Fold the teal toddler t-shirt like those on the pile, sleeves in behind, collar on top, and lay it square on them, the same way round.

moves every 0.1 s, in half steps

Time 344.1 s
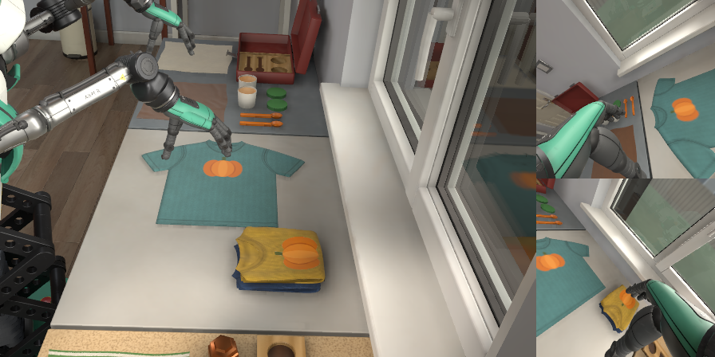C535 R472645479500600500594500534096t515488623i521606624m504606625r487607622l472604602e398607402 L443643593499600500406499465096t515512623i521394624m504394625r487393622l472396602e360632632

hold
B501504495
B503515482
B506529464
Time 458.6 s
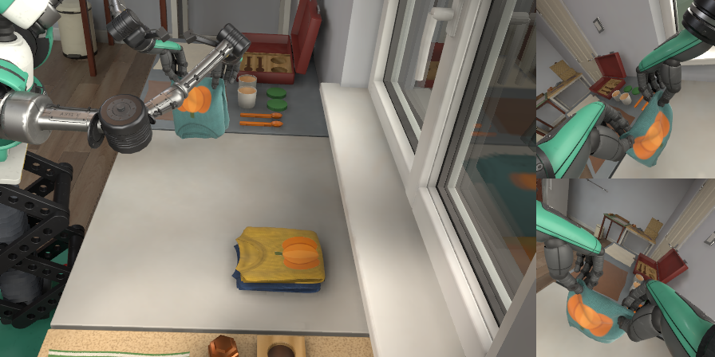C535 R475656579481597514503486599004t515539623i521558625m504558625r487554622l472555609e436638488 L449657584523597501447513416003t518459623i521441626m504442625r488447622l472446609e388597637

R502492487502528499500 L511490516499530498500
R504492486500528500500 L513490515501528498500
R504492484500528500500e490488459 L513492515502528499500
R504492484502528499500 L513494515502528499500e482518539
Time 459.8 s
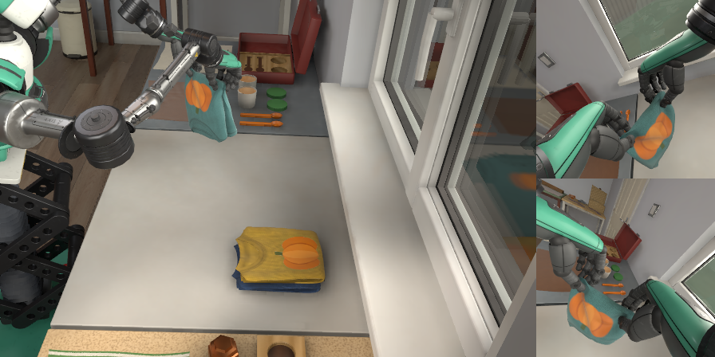C535 R477654572493597524557484581004t514539623i521558625m504559625r487554622l472555609e430634468 L458655590521597489410515460002t519459623i520441626m504443625r488448622l472446609e377606656

R497498490500526500500 L515500508499526498500
R495498491499526498500 L516498506499526498500
R495500491499528498500 L516498506499526498500
R495498491499528498500 L516498506501526498500
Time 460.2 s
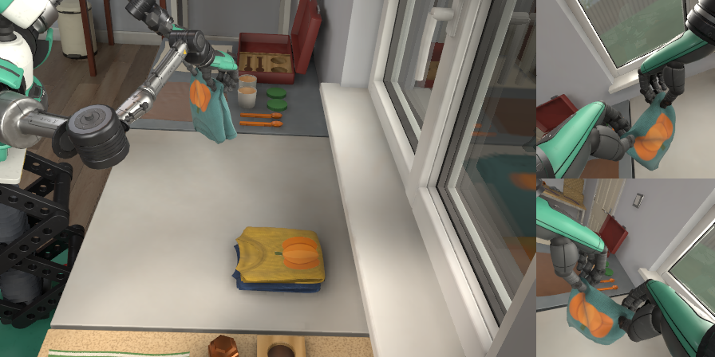C535 R476654570498597525571484568004t514539623i521558625m504559625r487554622l472555609e429632465 L461655591519597485404515477002t519459623i520441626m504444625r488448622l472446609e375609660

R495500491500526500500 L516500506501526498500
R493500492500526500500 L516500506500526500500
R493500492500526500500 L516500506500528500500
R491498492499526498500 L516498506499528498500
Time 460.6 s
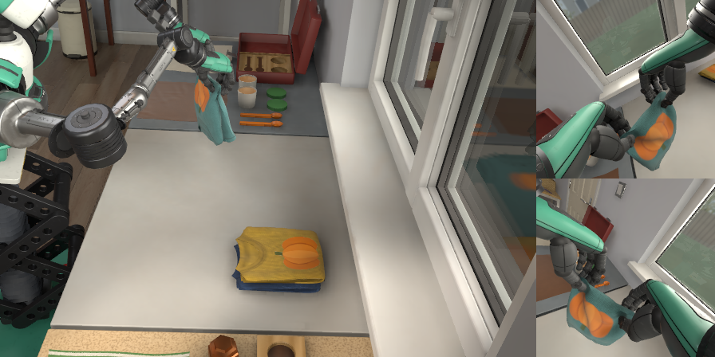C535 R476654568503597525582483554004t514539623i521558625m504559625r487554622l472555609e428631464 L465655592516597483401516495002t520459623i520441626m504444625r488448622l472446609e374613662

R491498492499526498500 L516498504499526498500
R492498494500526500500 L516498504499524498500e501506502
R494500495500516500500 L511498503500516500500
hold
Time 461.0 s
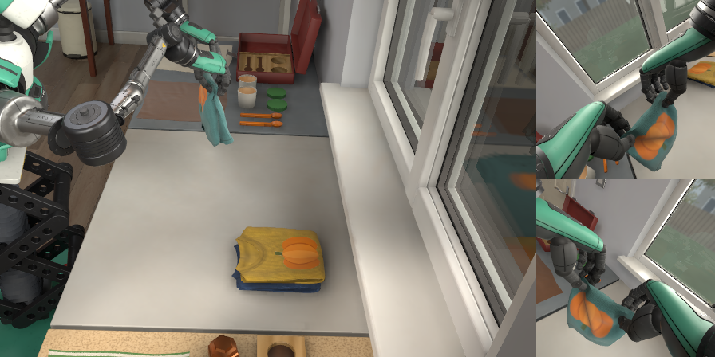C535 R474654567507597525590483540004t514539623i521558625m504559625r487554622l472555609e428630464 L468655593514597480402516511001t520458623i520441626m504444625r488448622l472446609e374614663

Li500513496
R498498501500500500500 L499500498
hold
hold
hold
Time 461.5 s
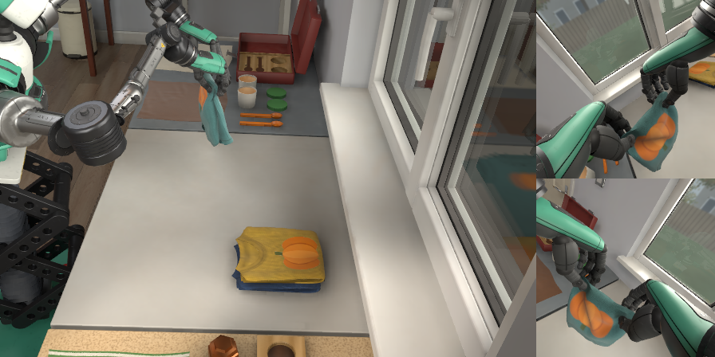C535 R474654567508597524590483540004t514539623i521558625m504559625r487554622l472555609e428629464 L468655593514597480402516511001t520459623i521441626m504444625r488448622l472446609e374614663

Lm500504498
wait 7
R502500499500504500500 L504498501500504500500
R504500501500508500500t503513495i500491497 L509498503500508500500t497486495i499512496
R505500503500510500500t503512496 L514500504500510500500t497487495i499511496m501503499
R505498503500510500500t503511496i499492497 L514500504499510498500t497488496
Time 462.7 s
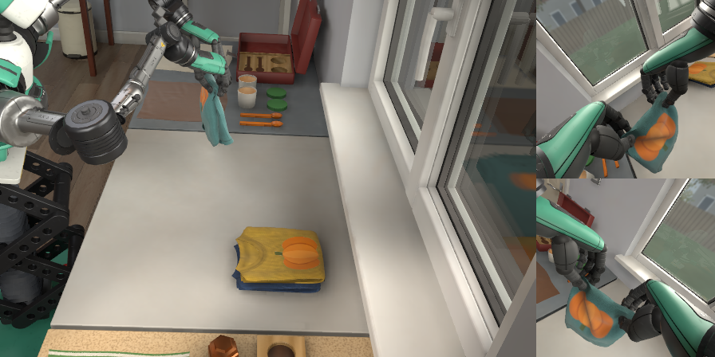C535 R475654567508597524592483536004t514539623i522558625m504559625r487554622l472555609e428629465 L469655593513597479402516515001t520459623i520441626m504444625r488448622l472446609e375615663

Rm500496499 L509498503i500511496r500501500l500501500
Ri499492498
Rt503510497 L500498500t497489496
hold
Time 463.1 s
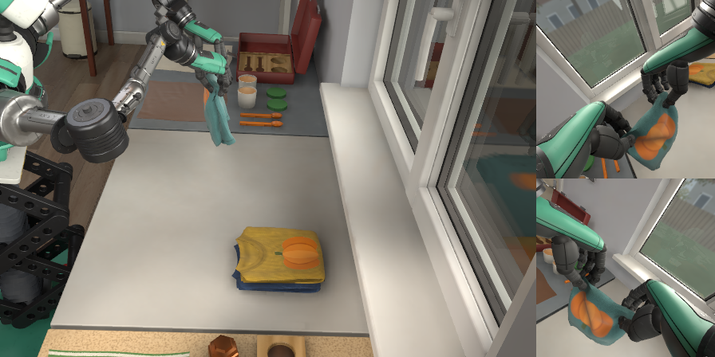C535 R475654567509597524592483534005t514539623i521558625m504559625r487554622l472555609e429629466 L471655593513597479403517518002t520459623i521441626m504444625r488449622l472447609e375616663

Rr500498500
Rt502511496m501495498l500499500
hold
B500499500
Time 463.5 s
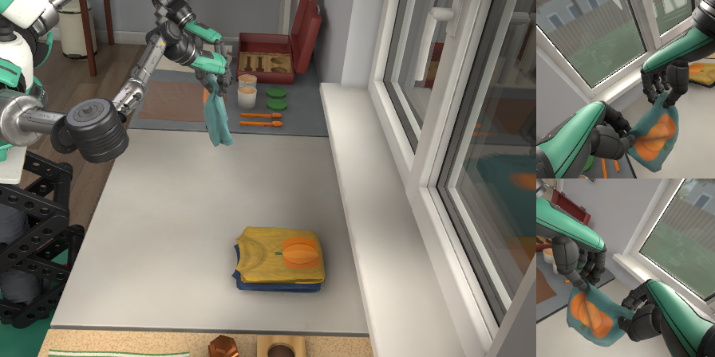C535 R475654567509597524592483534005t514538623i521558626m504558625r487553622l472555609e429629466 L471655593513597479403517518002t520459623i521441626m504444625r488449622l472447609e375616663

B500494498
B500485494
B499474490
B498464486
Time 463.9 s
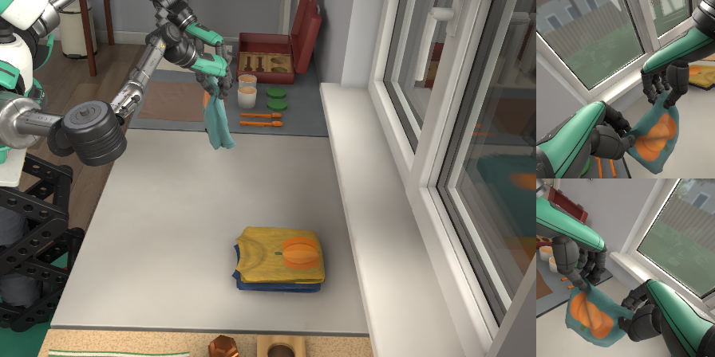C535 R477654561509597523593483533005t514538623i521558626m505558625r487553622l472554609e429629459 L472655587513597478403517519002t520459623i521441626m504444625r488449622l472447609e378616657

B498455482
B498447479
B498441477
B497437475
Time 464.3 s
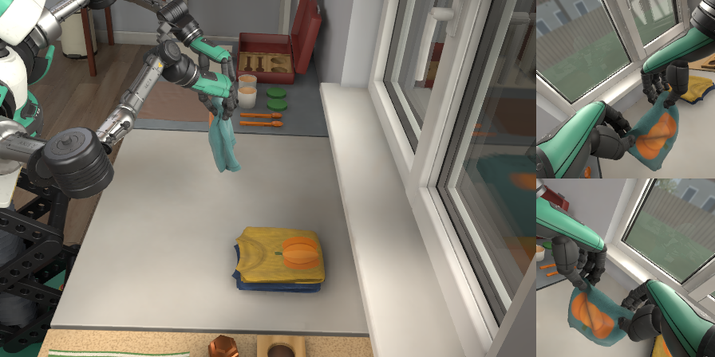C535 R481654533511597523595483528005t514538623i521558626m505558625r487553622l472554609e427629434 L478655559511597478404517524002t520459623i521441626m504444625r488449622l472447609e388616635

B497434473
B496432473
B497433473
B497436475
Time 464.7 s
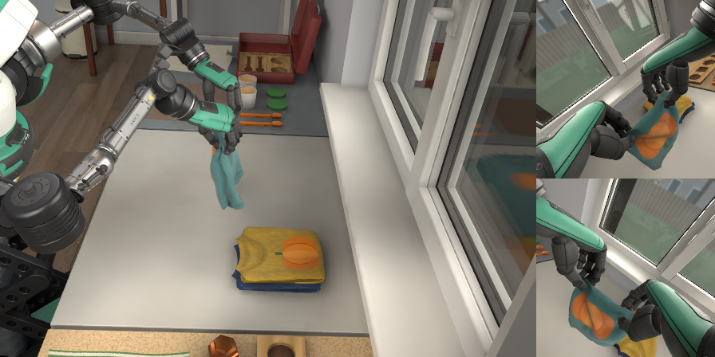C535 R484654495512597523596483520005t514538623i521558626m505558625r487553622l472554609e424629402 L484655522510597477407517532002t520459623i521441626m504444625r488449622l472447609e399616604

Li500510497 B497441476
B497447479
L497498503500500500500 B498455482
B499464486
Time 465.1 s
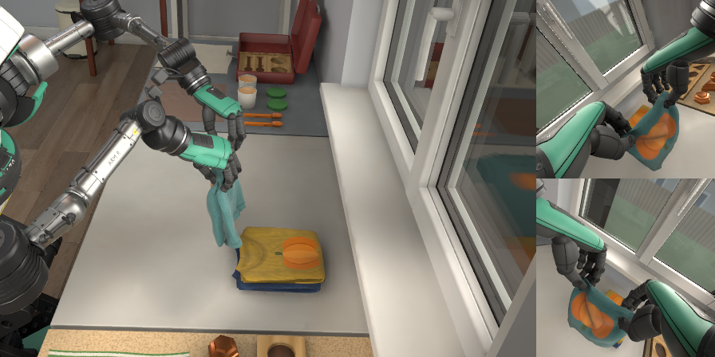C535 R485654465514597522597483515005t514538623i521558625m505558625r487553622l472554609e419629375 L486655491508597477409516537002t520459624i521441626m504444625r488449622l472447609e406616579

Lm500504499 B499474490
B500485494
hold
Li499511496r500501500l500501500
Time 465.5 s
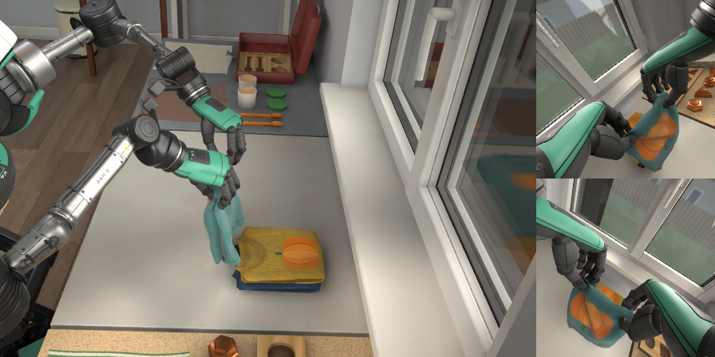C535 R485654455514597522598483513005t514538623i521558625m505558625r487553622l472554609e417629366 L486655481508597477409516539002t520459624i521441626m504444625r488449622l472447609e409616570

hold
hold
hold
hold
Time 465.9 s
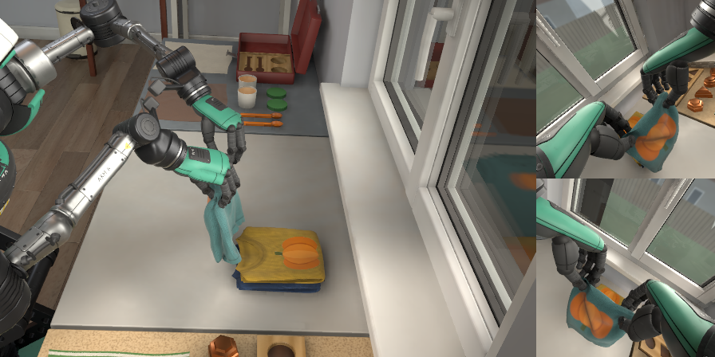C535 R485654455514597521598483513005t514538623i521558625m505558625r487553622l472554609e417629367 L486655482508597477409516539002t520459624i521442626m504444625r488450622l472448609e408616571

hold
hold
hold
hold
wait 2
